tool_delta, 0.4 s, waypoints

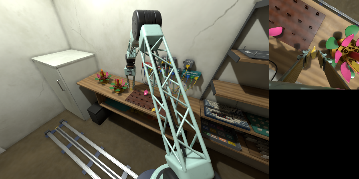R -44 620 901, 0 100 -1, -99 0 15, 36. Base. Head -20 37. Camera 682, 0 60 80, 100 0 0

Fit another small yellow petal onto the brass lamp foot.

R500500503500499500500 B500500500
